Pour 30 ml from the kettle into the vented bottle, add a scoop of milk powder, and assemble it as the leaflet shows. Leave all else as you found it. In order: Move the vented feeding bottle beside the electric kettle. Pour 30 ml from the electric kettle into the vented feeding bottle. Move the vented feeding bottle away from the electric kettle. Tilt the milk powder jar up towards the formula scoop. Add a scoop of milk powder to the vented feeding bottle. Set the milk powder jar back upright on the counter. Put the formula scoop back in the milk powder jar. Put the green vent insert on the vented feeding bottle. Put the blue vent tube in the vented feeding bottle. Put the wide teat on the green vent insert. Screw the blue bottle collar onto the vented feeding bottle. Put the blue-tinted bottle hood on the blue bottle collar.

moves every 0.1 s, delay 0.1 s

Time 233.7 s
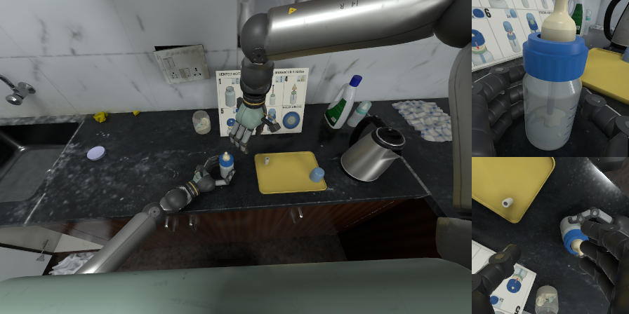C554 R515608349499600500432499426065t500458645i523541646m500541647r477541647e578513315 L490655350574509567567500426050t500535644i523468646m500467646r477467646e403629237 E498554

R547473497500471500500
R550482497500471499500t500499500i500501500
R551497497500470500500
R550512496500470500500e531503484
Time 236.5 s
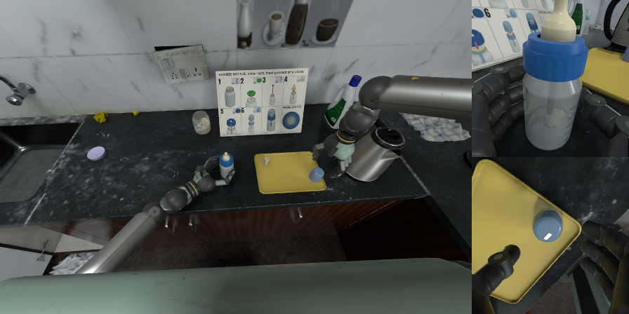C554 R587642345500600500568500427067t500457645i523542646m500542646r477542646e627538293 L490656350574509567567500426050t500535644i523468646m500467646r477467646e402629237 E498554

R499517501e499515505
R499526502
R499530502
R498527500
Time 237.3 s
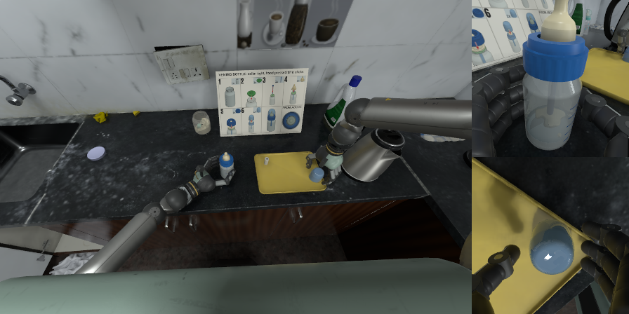C554 R587659347500600499568500427067t500457645i523542646m500542646r477542646e624547297 L490656350574509567567500426050t500535644i523468646m500467646r477467646e402629237 E498554

hold
Rt500502500i500498500m500498500r500498500
Rt500505500i500495500m500495500r500495500
hold
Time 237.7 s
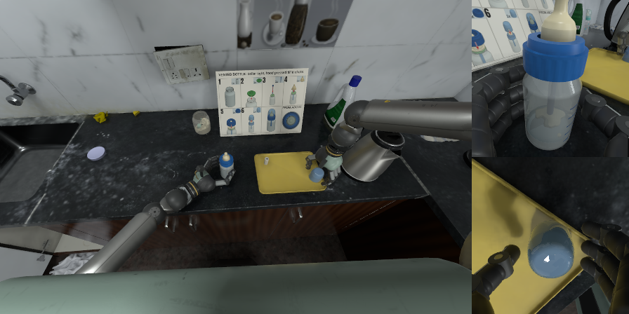C554 R587660347500600500568500427067t500457645i523542646m500542646r477542646e624548297 L490656350574509567567500426050t500535644i523468646m500467646r477467646e402629237 E498554

Rt500505500i500495500m500495500r500495500
Rt500505500i500495500m500495500r500495500
Rt500505500i500495500m500495500r500495500
Rt500505500i500495500m500495500r500495500
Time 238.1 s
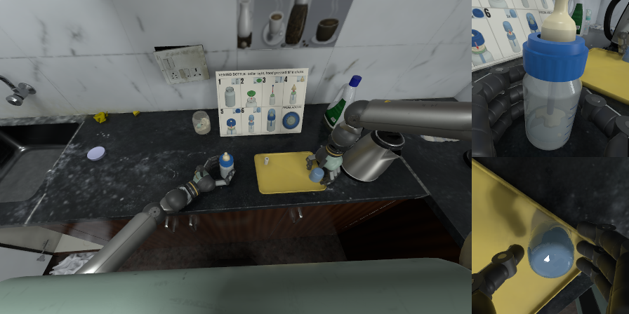C554 R587660347500600500568500427056t500462645i523536646m500536647r477536647e624548297 L490656350574509567567500426050t500535644i523468646m500467646r477467646e402629237 E498554

Rt500505500i500495500m500495500r500495500
Rt500505500i500495500m500495500r500495500
Rt500499500i500495500m500501500r500495500
Rt500499500i500495500r500495500
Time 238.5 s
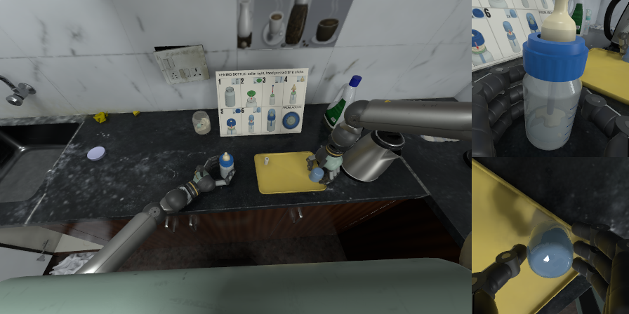C554 R587660347500600500568500427049t500466645i523531647m500532647r477530647e624548297 L490656350574509567567500426050t500535644i523468646m500467646r477467646e402629237 E498554

Ri500495500r500495500
Ri500495500m500499500r500495500
Ri500495500r500495500
Ri500495500r500495500
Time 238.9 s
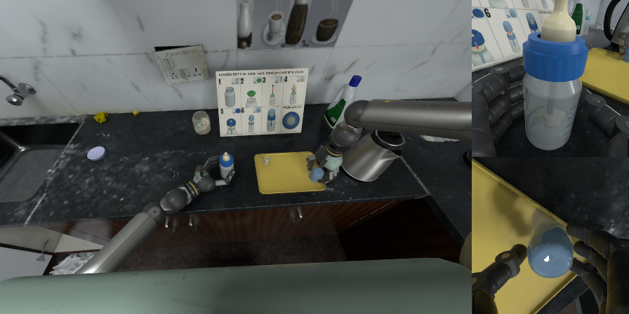C554 R587660347500600500568500427050t500465645i523524646m500533647r477524647e624548297 L490656350574509567567500426050t500535644i523468646m500467646r477467646e402629237 E498554

Ri500495500r500500499
Ri500495500r500501500
Rt500506499i500498499m500497499r500497499
Rt500517496i500494497m500492498r500491498
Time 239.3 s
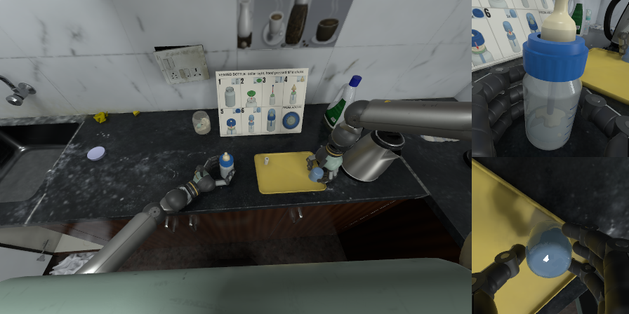C554 R587660347500600500568500427050t500464645i523521647m500533647r477523646e624548297 L490656350574509567567500426050t500535644i523468646m500467646r477467646e402629237 E498554

Rt500526492i500489496m500487497r500486496
Rt500527491i500487495m500486497r500486495
Rt500526492i500486496m500485497r500485496
Ri500485495
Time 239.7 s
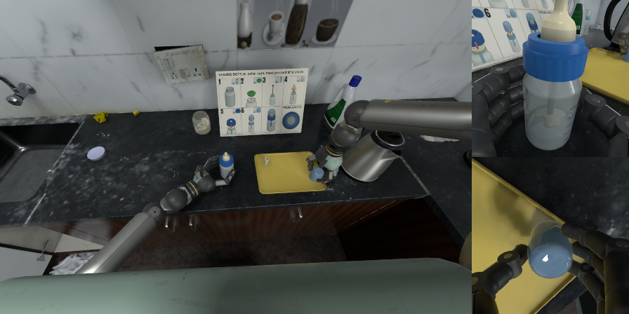C554 R587660347500600500568500427043t500469644i523520646m500530646r477521646e624548297 L490656350574509567567500426050t500535644i523468646m500467646r477467646e402629237 E498554

Rr500486496
hold
R499497499
R497486500
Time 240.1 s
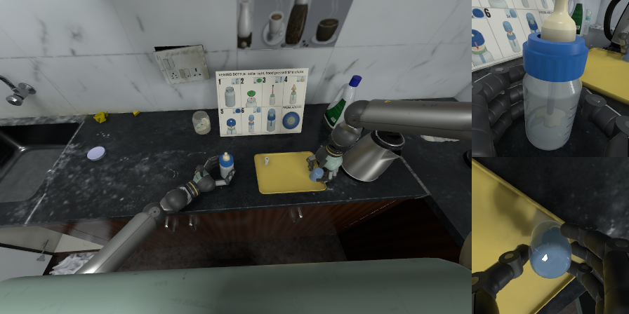C554 R587660347500600500568500427041t500470644i523519646m500529646r477519646e624548297 L490656350574509567567500426050t500535644i523468646m500467646r477467646e402629237 E498554

R492473500
R477466500
R461463501
R452464503e477481520
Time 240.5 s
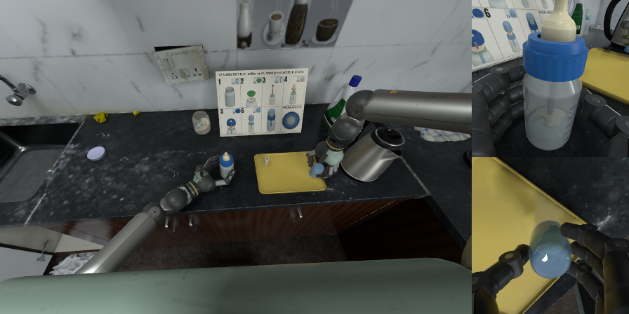C554 R582650347499600500568500427041t500470644i523519646m500529646r477518646e624544297 L490656350574509567567500426050t500535644i523468646m500467646r477467646e402629237 E498554

R448465503e471480523
R447465502e470483522
R447466501e466479521
R447468502e460473520
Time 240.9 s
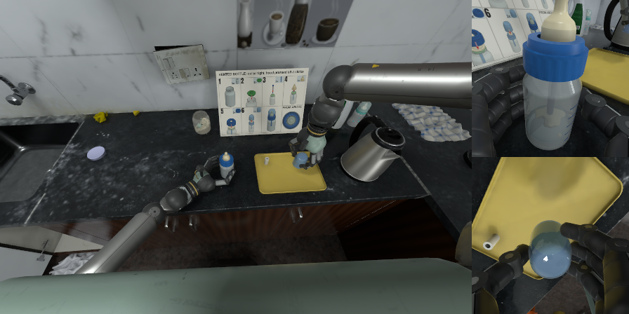C554 R560634348500600500568500427041t500470644i523519646m500528646r477518646e613535306 L490655350574509567567500426050t500535644i523468646m500467646r477467646e403629237 E498554

R446472503e457476519
R444479503e456486519
R441486502e451494520
R439493502e448499519
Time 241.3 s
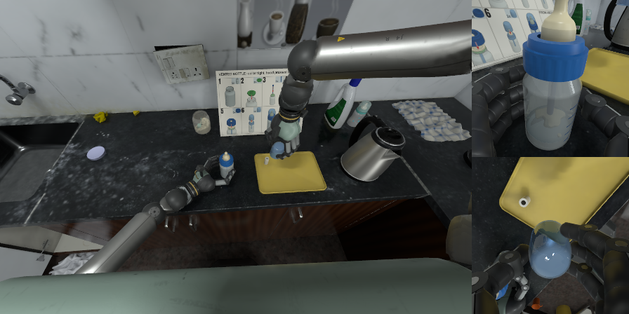C554 R533622350500600500568500427040t500470644i523519646m500528646r477518646e589525316 L490655350574509567567500426050t500535644i523468646m500467646r477467646e403629237 E498554

R439497502e444495514
R439499503e440491509
R440498503
R450499502
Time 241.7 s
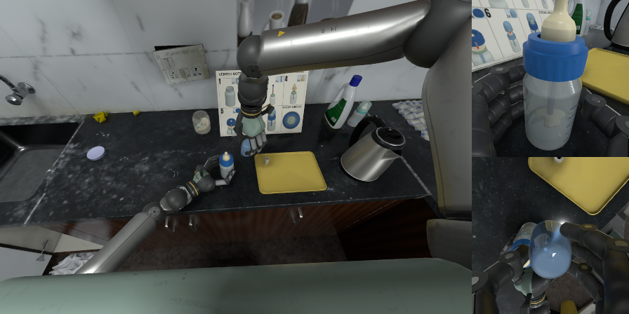C554 R509620352500600499568499427040t500470644i523519646m500528646r477518646e570523320 L490655350574509567567500426050t500535644i523468646m500467646r477467646e403629236 E498554

R462500501
R481499500
hold
hold
